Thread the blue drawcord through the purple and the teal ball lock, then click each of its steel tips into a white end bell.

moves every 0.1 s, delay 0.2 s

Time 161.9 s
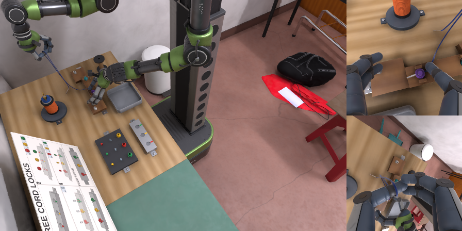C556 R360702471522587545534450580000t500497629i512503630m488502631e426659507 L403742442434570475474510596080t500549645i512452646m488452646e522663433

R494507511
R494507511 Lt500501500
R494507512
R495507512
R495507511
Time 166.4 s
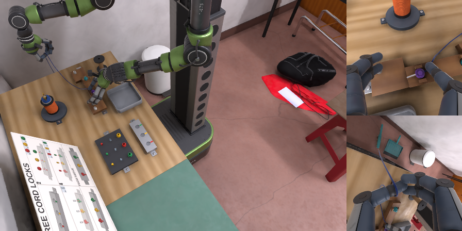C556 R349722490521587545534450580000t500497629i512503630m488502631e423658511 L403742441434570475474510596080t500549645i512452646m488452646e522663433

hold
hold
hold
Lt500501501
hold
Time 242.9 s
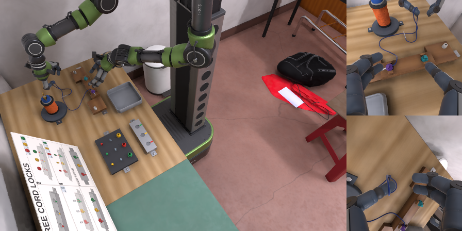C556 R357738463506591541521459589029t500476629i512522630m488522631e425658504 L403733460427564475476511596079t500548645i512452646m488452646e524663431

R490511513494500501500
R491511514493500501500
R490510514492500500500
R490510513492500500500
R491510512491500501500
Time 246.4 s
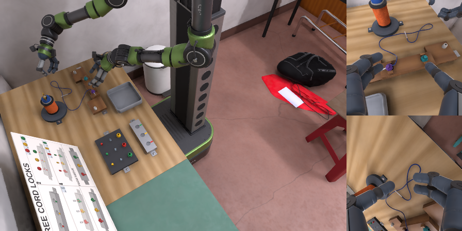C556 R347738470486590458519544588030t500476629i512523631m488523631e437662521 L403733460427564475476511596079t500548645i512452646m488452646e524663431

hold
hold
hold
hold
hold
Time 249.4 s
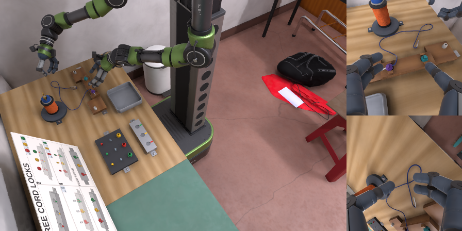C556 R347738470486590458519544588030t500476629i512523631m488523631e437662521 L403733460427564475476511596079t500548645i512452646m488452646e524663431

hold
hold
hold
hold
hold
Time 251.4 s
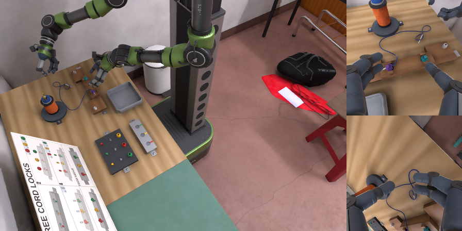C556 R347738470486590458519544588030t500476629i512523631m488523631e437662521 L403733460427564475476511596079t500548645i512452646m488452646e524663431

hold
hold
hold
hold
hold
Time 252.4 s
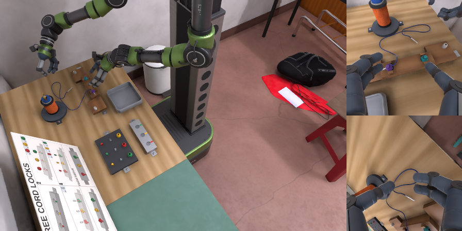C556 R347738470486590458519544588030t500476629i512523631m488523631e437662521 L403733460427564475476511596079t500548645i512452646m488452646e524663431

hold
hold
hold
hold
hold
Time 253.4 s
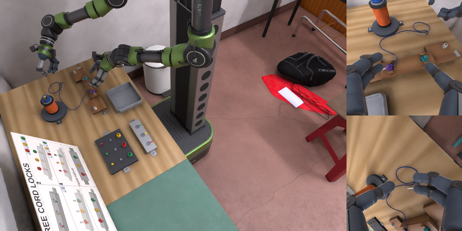C556 R347738470486590458519544588030t500476629i512523631m488523631e437662521 L403733460427564475476511596079t500548645i512452646m488452646e524663431

hold
R505503495 L500501494500500499500
R508508488 L500502487501499498500
R514515479 L499504478501499497500
R517519473 L498505470501499496500
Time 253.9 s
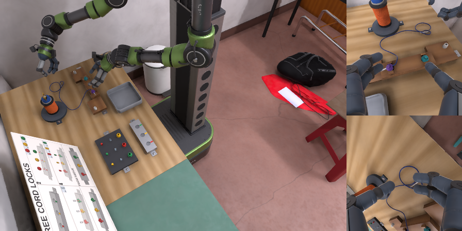C556 R348739468486590458519544588030t500476629i512523631m488523631e437662521 L403733459428565475476511596079t500548645i512452646m488452646e524663431

R518521471 L498506465501499496500
R517522474 L498507464501498495500
R512519482 L499510469
R507516490 L499512475500499497500
R503512496 L500514484
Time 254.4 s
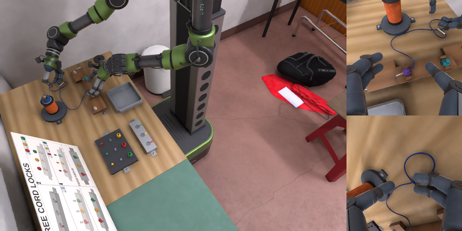C556 R354748458486590459519543588030t500476629i512523631m488523631e437662518 L402736446433570475475510596079t500548645i512452646m488452646e524663432

R501508499 L501515491
L501512496
L502508499
R501501500i500501500
hold
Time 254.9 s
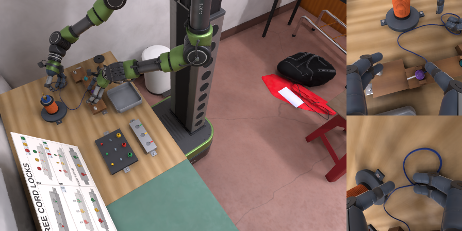C556 R355751457486590459519543588029t500476629i512522631m488522630e435662518 L402742441434570475475511596079t500548645i512452646m488452646e521663433

hold
Ri500501500m500501500 Lt500501501
hold
R501501500499500500500
hold
Rm500501501 L500501500
Lt500502500
Ri500501501
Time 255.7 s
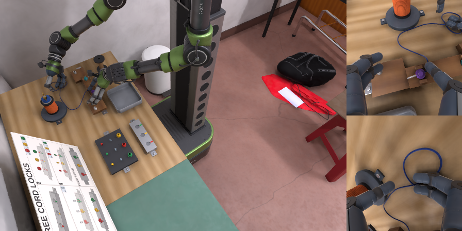C556 R354751457486590459519543588030t500476629i512523630m488523630e434662517 L402742441434570475475511596079t500548646i512452646m488452646e521663433

hold
R501500500
hold
R502498501
R502497501i500501500
R501496501 Lt500502499
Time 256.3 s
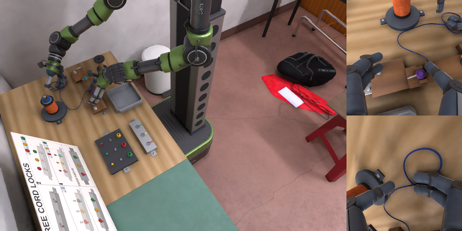C556 R354751456486590459519543588030t500476629i512523631m488523631e434662517 L402742441434570475475511596079t500549646i512452646m488452646e521663433

R501495501
R501492501500500500500
R502491503503499500500m500499500 Lt500502500
R502491506508499500500i500499500
R503492510512498500500
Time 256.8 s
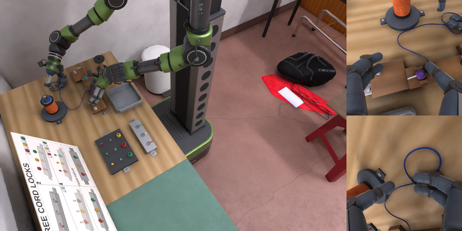C556 R355750457486590458519544588031t500476629i512524631m488524631e436662518 L402742441434570475475511596080t500549645i512452646m488452646e521663433

R503493513516498501500
R504494515518498501500
R503494515519498501500
R503495514517498500500
R503495512514498500500
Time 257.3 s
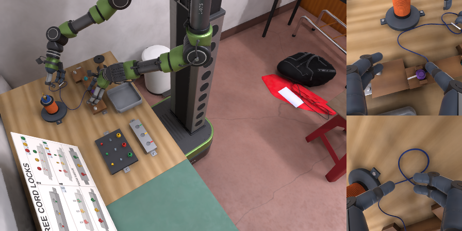C556 R356747462487596476516526595030t500476629i512523631m488523631e441663519 L402742441434570475475511596080t500549645i512452646m488452646e521663433

R502496508509499500500 Lt500502501
hold
R501499502502500500500
hold
hold
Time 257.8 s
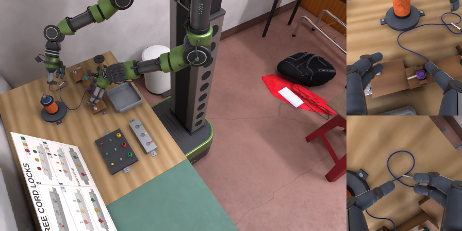C556 R356746466487599491514511598030t500476629i512523631m488523631e442663519 L402742441434570475475511596080t500549646i512452646m488452646e521663433

hold
hold
R501499500499495502500t500504501i500496500m500495500
R502498501499488503500i500495500 Lt500501499
R502496503498478506500t500505500i500495500m500494500
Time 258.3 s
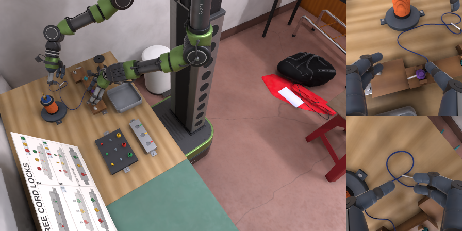C556 R356746466486599492514510598030t500476629i512523631m488523631e441663519 L402742441434570475475510596080t500549646i512452646m488452646e521663433

R503494504497468508500t500505500i500495500m500494500
R503493504497461509500i500498500m500499500
R503492504498456510500t500503499i500498499m500498499
R503492504501454509500t500503500i500497500
R503491505503454509500t500502499i500498499m500497499
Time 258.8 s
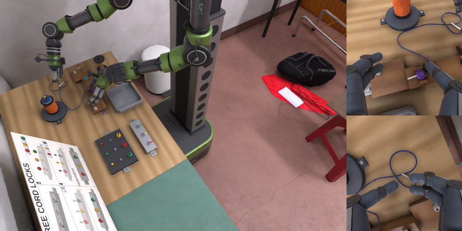C556 R357744467482597482474512596016t500483630i512517631m488516631e439663519 L402742441434570475475511596080t500549645i512452646m488452646e521663433

R503491504505454509500t500504498i500497499m500496499
R503492504506454509500t500501500i500499500m500499500
R502492504507454509500t500500501
R502493504509454508500 Lt500501501
R502494503510454508500
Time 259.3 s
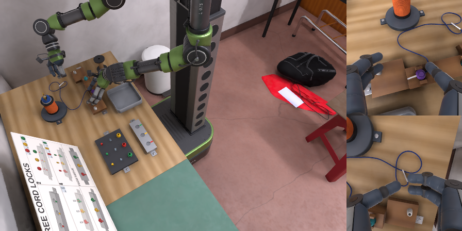C556 R358741469483595475419501559010t500486628i512514630m488513630e431661517 L402742441434570475475511596080t500549645i512452646m488452646e521663433

R501495503511455508500
R501496503512455509500
R501496503513455509500
R502497502514455509500 Lt500501500
R501496502514456509500
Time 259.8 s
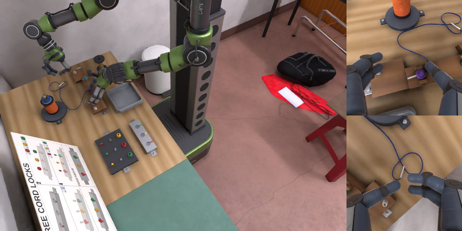C556 R358739470486597479402483489011t500485630i512514630m488513630e426659512 L402742441434570475475510596080t500549646i512452646m488452646e522663433

R501496502514456509500
R501497502515456508500
R502498502515456508500
R502498501515456508500
R502499501515456508500 Lt500501499
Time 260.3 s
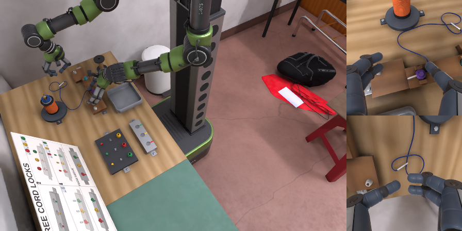C556 R358738471484598488427480434011t500485630i512514630m488513630e427659508 L402742441434570475475510596080t500549646i512452646m488452646e522663433

R502500501516456508500
R502500501516455508500
R501500501515455507500
R502500501515455506500
R502500501514455506500
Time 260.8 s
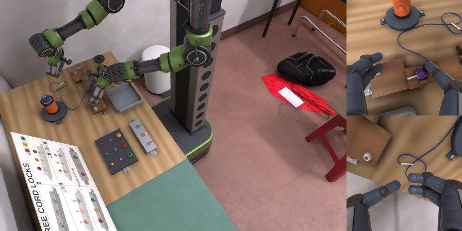C556 R358738472477597497491495401011t500485630i512514630m488513630e435661509 L402742441434570475475511596080t500549645i512452646m488452646e521663433

R502500501514455505500
R502501501513455505500
R501502500513455504500 Lt500500501
R501503500512454503500
R501504499511454502500
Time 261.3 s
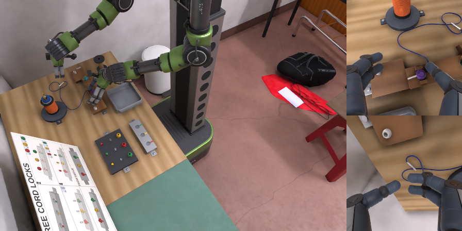C556 R359738472471596499548514413011t500485630i512514630m488513630e444663515 L402742441434570475475511596080t500550645i512452646m488452646e521663433

R501505499510454501500
R501505499510454499500
R501505500509454498500
R501505500508454496500
R500505500507455494500
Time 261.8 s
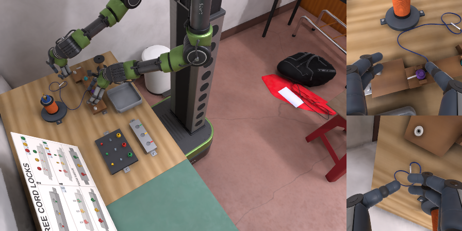C556 R359740471473596496590524464011t500485630i512514630m488513630e451664523 L402742441434570475475511596080t500549646i512452646m488452646e521663433

R499506499506461494500
R498507499504468495500
R498507500503479497500
R498507501501488499500
R500505501
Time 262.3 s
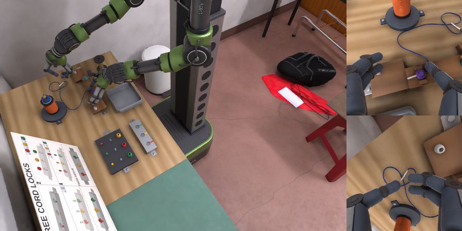C556 R359744471485599492596516524011t500485630i512514630m488513630e452664523 L402742441434570475475510596080t500549646i512452646m488452646e521663433

R500502501500498500500
hold
R501500500 Lt500500499
hold
hold
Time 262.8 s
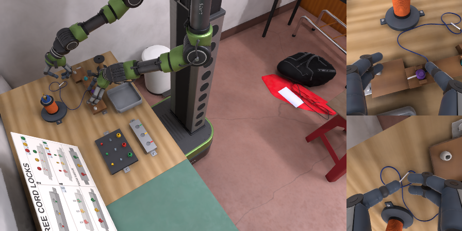C556 R358745471486599492595516528011t500485630i512514630m488513630e452664523 L402742441434570475475510596080t500549646i512452646m488452646e521663433

R501504500501500497500
R501508500503500495500
R500515499505500491500 Lt500500501
R499519498506500489500
R499519499505500491500
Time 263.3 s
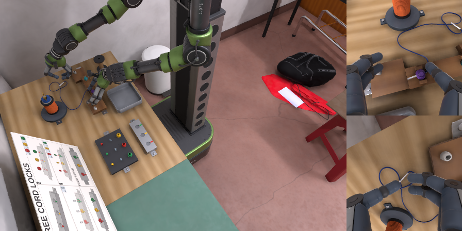C556 R359747471490599494595512528011t500485630i512514630m488513630e449664521 L402742441434570475475511596080t500549645i512452646m488452646e521663433

R500516499503500494500
R501511500
R501507500
hold
hold
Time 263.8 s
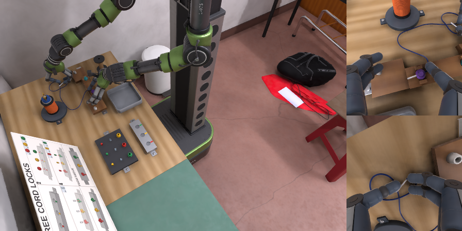C556 R358754470500600500596500529011t500485630i512514630m488513630e442663517 L402742441434570475475510596080t500549646i512452646m488452646e521663433

hold
Rt500504500i500496500m500496500
Rt500505500i500495500 Lt500501500
Rm500496500
Rt500505500i500495500m500495500
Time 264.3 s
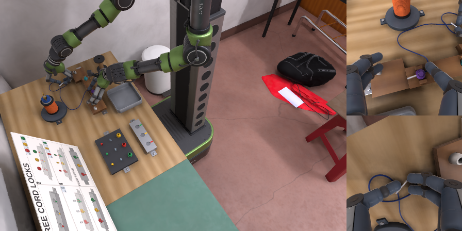C556 R358755470500600500596500529004t500489629i512510630m488511630e442663517 L402742441434570475475510596080t500549646i512452646m488452646e521663433

R501500501t500504500i500495500
Rt500504500i500495500m500495500
Rt500504500i500495500m500495500
Rt500504500i500495500m500495500
Rt500499501i500495500m500495500
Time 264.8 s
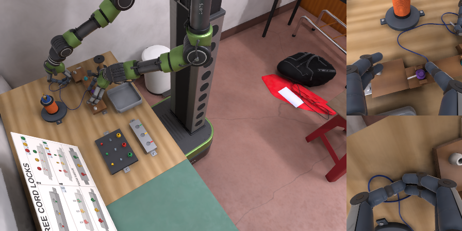C556 R358755470500600500596500529000t500494629i512505631m488505631e442663517 L402742441434570475475511596080t500549646i512452646m488452646e521663433

Rt500502499i500498499m500498499
Rt500504498i500497498m500497498
hold
hold
R501498500
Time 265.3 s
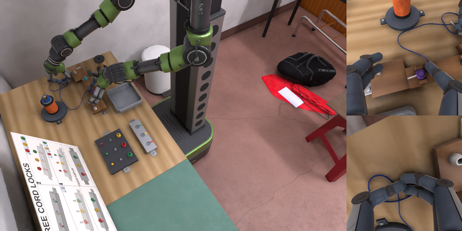C556 R358755470500600500596500529000t500495629i512503631m488504631e442663517 L402742441434570475475511596080t500549646i512452646m488452646e521663433

R501494500500500501500
R501488500499500503500
R501482501497500506500
R501481501496500507500
R502483501496500507500
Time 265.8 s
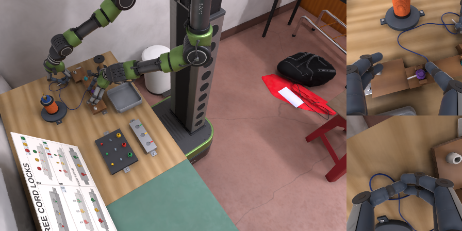C556 R358752470497600498596503529000t500496629i512503631m488504631e445663519 L402742441434570475475510596080t500549646i512452646m488452646e521663433

hold
R501494500
hold
hold
hold
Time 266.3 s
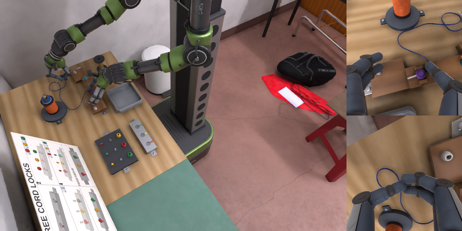C556 R358747470491599495595510528000t500496629i512503631m488504631e449664521 L402742441434570475475511596080t500549646i512452646m488452646e521663433

R501498501499504501500
R501497501498510503500
R502495501497519504500
R503493500495528505500
R502490500494535505500
R501488500493539505500
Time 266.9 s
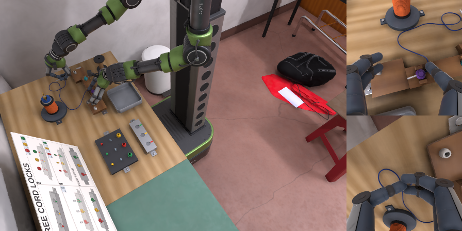C556 R359746471487599494598514510000t500496629i512503631m488504632e450664522 L402742441434570475475511596080t500549646i512452646m488452646e521663433

R501487500492541504500
R501487500492541503500
R501488500491541501500
R501488501490541499500
R502489501490541498500
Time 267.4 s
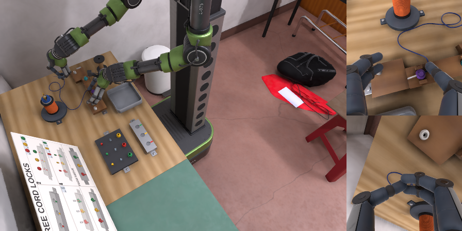C556 R359742471479597493590517459000t500496629i512503631m488504632e449664520 L402742441434570475475511596080t500549646i512452646m488452646e521663433

R502489501489540498500
R503491502489540497500
R504493503488540496500
R504495504488540496500
R505496505488539496500 Lt500500499
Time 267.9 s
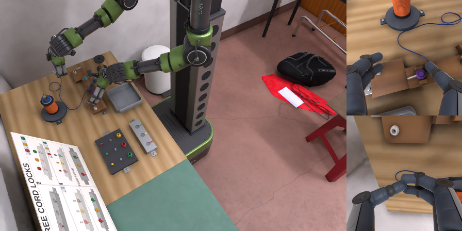C556 R360737471477597490546502411000t500496629i512503631m488504632e444663516 L402742441434570475475511596080t500549646i512452646m488452646e521663433

R504496504487539495500
R505497505487539495500
R505497505487539494500
R505496505487539494500
R505496504486539494500 Lt500500501
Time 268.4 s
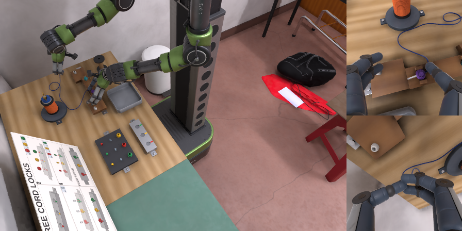C556 R361736473476596486496485401000t500496629i512503631m488504632e441663515 L402742441434570475475511596080t500549645i512452646m488452646e521663433

R505496504486539495500
R507497504486539494500
R508498504487539494500
R509499504487539494500
R510499503487539494500
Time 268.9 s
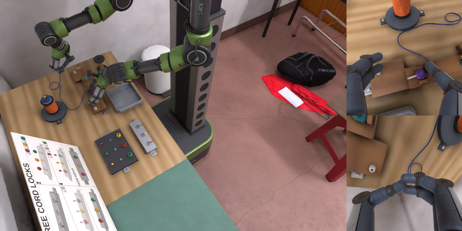C556 R363735474474595481443469424000t500496629i512503631m488504632e440663516 L402742441434570475475511596080t500549645i512452646m488452646e521663433

R510500503487539494500
R511500503488539494500
R510499503488539494500
R511499503489539493500
R511500503490540493500 Lt500500501
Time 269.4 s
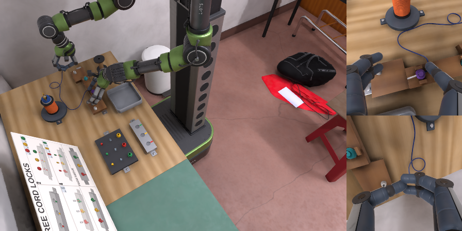C556 R367735475471593480410466473000t500496629i512503631m488504632e445663520 L402742441434570475475511596080t500549645i512452646m488452646e521663433

R511500503490540493500
R511501503491540494500 L501499500
R510501504492541494500 L501498500
R510502505494541494500 L501495501
R510502506495541493500 L502491502
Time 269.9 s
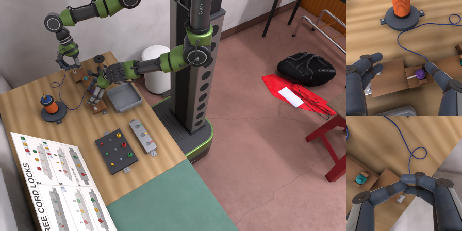C556 R371735477469594484409475532000t500496629i512503631m488504632e452664523 L402742441434571475475511596080t500549646i512452646m488452646e522663433

R510502506495541493500 L504487505t500500499
R510503506496541493500 L505484508
R509502506498541494500 L505484514500500501500
R509503506499541493500 L504486520500500502500
R508503505501540493500 L503489526500501504500
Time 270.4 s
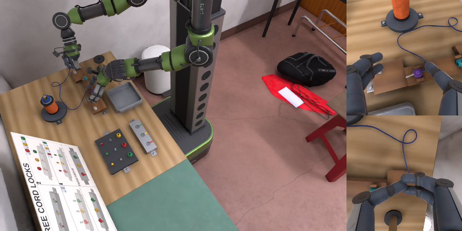C556 R375737479473596496441487580000t500496629i512503631m488504632e459663526 L403738443434570474475511596080t500549646i512452646m488452646e524663432

R508503505502539492500 L501491531499501505500
R509505504503535492500 L500493533499502505500
R510508502503528493500 L500494532499502505500
R512513500503519496500 L500496526
R512515498502510498500 L500497518500501503500
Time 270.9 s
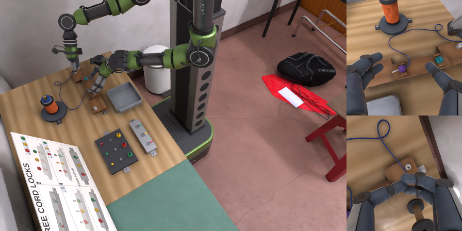C556 R378739482487598512494487599000t500496629i512503631m488504632e461663527 L404733456429566475475511596080t500549645i512452646m488452646e525663431

R511513498 L500498510
R508510498 L501499505
R505506499
hold
hold
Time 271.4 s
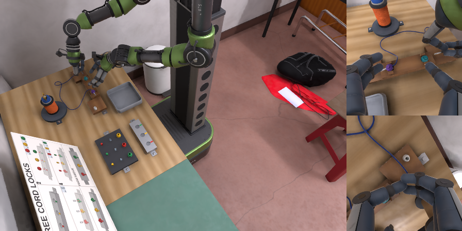C556 R382744481490598515503485599000t500496629i512503631m488504632e462663528 L403733460428564475476510596080t500549645i512452646m488452646e524663431

hold
hold
R502500500500501500500 L497502499
R502500499501501499500 L491504497
R502500498503501499500 L484507494
R502501497504501499500 L480510493
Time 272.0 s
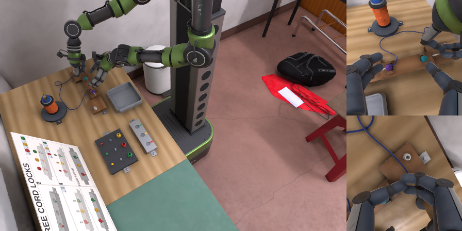C556 R382744481491598515503485599000t500496629i512503631m488504632e462663528 L402733460427564475476510597080t500549645i512452646m488452646e522663431

R502501497505500499500 L482511494
R502501497505500499500 L488512496
R502501497505501499500 L495511498
R503501497505501499500 L499509499
R503501497504501499500 L501506500
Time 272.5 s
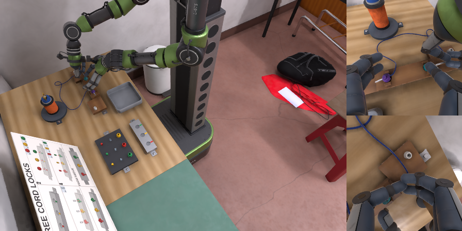C556 R383745480492597521504479598000t500496629i512503631m488504632e459663528 L396738458428564475476510597080t500549645i512452646m488452646e516664434

R503501498 L502505500
R502501499501500499500 L501504500
R501500500
hold
hold
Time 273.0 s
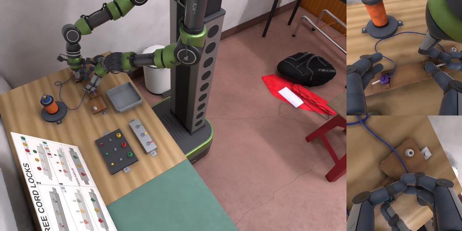C556 R384746479494597525504475597000t500496629i512503631m488504632e458663527 L395739458427564475476510597079t500549645i512452646m488452646e515664434

hold
R500499499
Lt500501501
R501500497
R502500496
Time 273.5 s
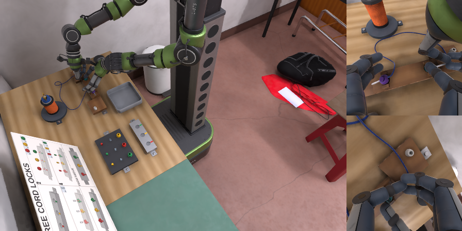C556 R384746479494597525504475597000t500496629i512503631m488504632e457663527 L395739458427564476476509597079t500549645i512452646m488452646e515664434

R504500494 Lt500501500
R506500492
R507500491
R507500490
R506499491
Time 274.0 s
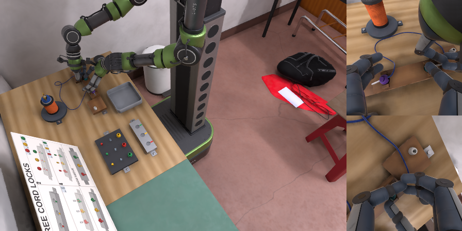C556 R385746476494597525504475597000t500496629i512503631m488504632e457663527 L395739458427564476476509597080t500549646i512452646m488452646e515664434

R505499493
R504499496 L502502500t500502500
R503499498500500500500 L502500500
L501499500
L501498500
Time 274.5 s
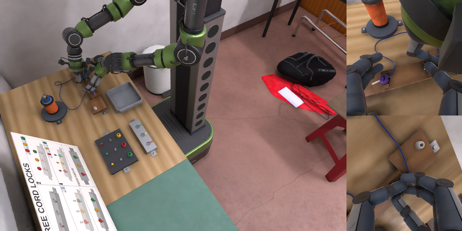C556 R387746474494597525504475597000t500496629i512503631m488504632e457663527 L395739458427564476476509597079t500548646i512452646m488452646e515664434

hold
Lt500504500
hold
R501500500
hold
